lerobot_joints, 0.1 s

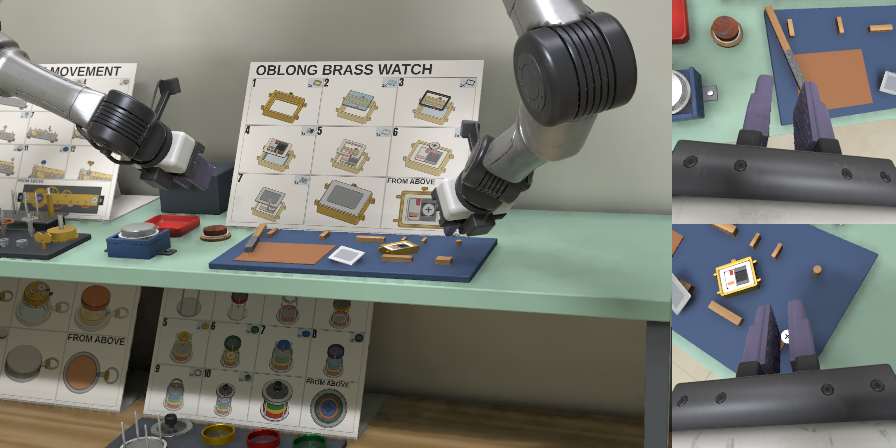R joints -35 30 -20 109 43 -14 145, 239 -194 921, 64 49 -59, 61 -79 0, 12. L joints 16 53 -108 125 124 76 103, 181 184 992, 79 -21 -58, -26 -97 -1, 22. Torso joints 613. Base. Camera -1285 -562 1331, 91 33 -25, 33 -94 -5
{"right_j1.pos": -35.1, "right_j2.pos": 29.5, "right_j3.pos": -19.6, "right_j4.pos": 109.1, "right_j5.pos": 42.8, "right_j6.pos": -14.1, "right_j7.pos": 144.6, "right_grip.pos": 12, "left_j1.pos": 15.8, "left_j2.pos": 52.5, "left_j3.pos": -108.5, "left_j4.pos": 125.5, "left_j5.pos": 123.8, "left_j6.pos": 76.2, "left_j7.pos": 102.9, "left_grip.pos": 23, "t1.pos": 612.6, "forward.pos": 0.0, "left.pos": 0.0, "turn_left.pos": 0.0}

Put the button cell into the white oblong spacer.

{"right_j1.pos": -31.0, "right_j2.pos": 26.9, "right_j3.pos": -24.6, "right_j4.pos": 107.6, "right_j5.pos": 39.3, "right_j6.pos": -17.0, "right_j7.pos": 144.1, "right_grip.pos": 9, "left_j1.pos": 15.8, "left_j2.pos": 52.5, "left_j3.pos": -108.5, "left_j4.pos": 125.5, "left_j5.pos": 123.9, "left_j6.pos": 76.2, "left_j7.pos": 102.8, "left_grip.pos": 23, "t1.pos": 612.4, "forward.pos": 0.0, "left.pos": -0.1, "turn_left.pos": 0.0}
